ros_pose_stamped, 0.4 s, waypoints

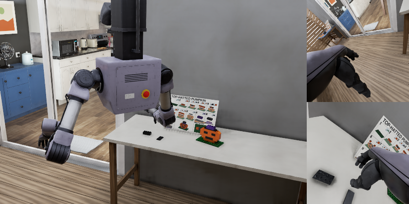R 510 -496 120, 0 0 -100, 53 -85 1, 44, tips 15 17 124, 23 76 125, 5 76 125, -11 40 66, -27 38 60. L 331 350 148, 0 0 -100, -100 0 0, 96, tips 15 12 123, 26 -105 124, 5 -106 125, -16 -106 122, -40 -102 103. Base. Camera -1262 607 929, 82 -49 -30, -51 -86 2
right_pose: {position: {x: 0.5101, y: -0.4957, z: 0.1204}, orientation: {x: 0.961, y: 0.277, z: 0.001, w: 0.003}}
right_gripper: {position: 0.0441}
right_thumb: {thumb_x: 0.0149, thumb_y: 0.0172, thumb_z: 0.1240}
right_index: {index_x: 0.0231, index_y: 0.0763, index_z: 0.1254}
right_middle: {middle_x: 0.0050, middle_y: 0.0764, middle_z: 0.1250}
right_ring: {ring_x: -0.0113, ring_y: 0.0396, ring_z: 0.0656}
right_little: {little_x: -0.0271, little_y: 0.0379, little_z: 0.0595}
left_pose: {position: {x: 0.3312, y: 0.3499, z: 0.1485}, orientation: {x: -0.707, y: 0.707, z: -0.001, w: 0.000}}
left_gripper: {position: 0.0960}
left_thumb: {thumb_x: 0.0150, thumb_y: 0.0120, thumb_z: 0.1231}
left_index: {index_x: 0.0259, index_y: -0.1054, index_z: 0.1244}
left_middle: {middle_x: 0.0050, middle_y: -0.1062, middle_z: 0.1253}
left_ring: {ring_x: -0.0161, ring_y: -0.1064, ring_z: 0.1217}
left_little: {little_x: -0.0397, little_y: -0.1020, little_z: 0.1032}
base: {forward: 0.0000, left: 0.0000, turn_left: 0.000}

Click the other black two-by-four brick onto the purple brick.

right_pose: {position: {x: 0.5086, y: -0.4959, z: 0.1199}, orientation: {x: 0.961, y: 0.277, z: 0.002, w: 0.002}}
right_gripper: {position: 0.0438}
right_thumb: {thumb_x: 0.0149, thumb_y: 0.0174, thumb_z: 0.1240}
right_index: {index_x: 0.0235, index_y: 0.0767, index_z: 0.1254}
right_ring: {ring_x: -0.0116, ring_y: 0.0403, ring_z: 0.0651}
right_little: {little_x: -0.0274, little_y: 0.0378, little_z: 0.0596}
left_pose: {position: {x: 0.3301, y: 0.3499, z: 0.1481}, orientation: {x: -0.707, y: 0.707, z: 0.000, w: 0.000}}
left_thumb: {thumb_x: 0.0150, thumb_y: 0.0119, thumb_z: 0.1231}
base: {forward: 0.0051, left: 0.0198, turn_left: 0.087}
